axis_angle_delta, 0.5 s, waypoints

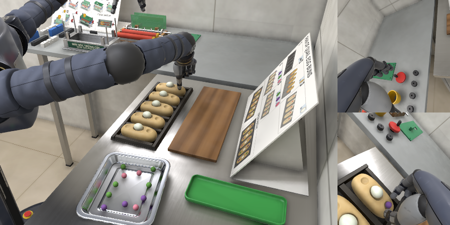R 623 11 49, 0 0 -100, 38 92 0, 12, tips 15 27 124, 15 65 126, 6 43 71, -10 41 63, -22 40 57. L 501 280 254, 0 0 -100, -100 0 0, 96, tips 15 12 123, 21 -106 124, 4 -106 125, -13 -107 122, -28 -104 102. Camera 291 -941 605, 24 79 -56, 96 -30 -1

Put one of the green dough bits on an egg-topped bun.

right position: -1.0 -1.3 2.7; rotation: -0.02 0.04 1.00 1.5; gripper: 1.2; thumb: 0.0 0.0 0.0; index: 0.0 0.1 0.0; middle: 0.0 0.0 0.2; ring: 0.0 0.0 0.3; little: 0.0 -0.1 0.2
left position: 0.0 0.0 0.0
